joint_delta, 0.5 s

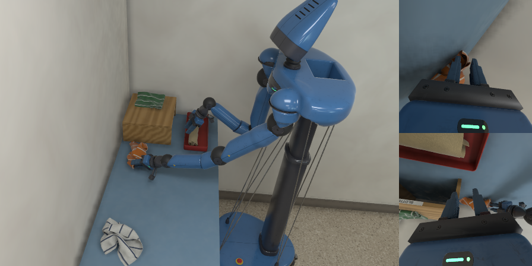R joints 6 -4 129 3 -95 -26, 482 -249 985, 50 0 -87, -30 94 -18, 34. L joints -19 35 34 1 -6 -63, 764 -25 874, 85 -30 -44, 52 30 80, 24. Torso joints 728. Base. Camera 471 1508 2245, -3 -81 -59, -100 -3 9

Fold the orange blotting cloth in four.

L502511480521509478494 B500500500
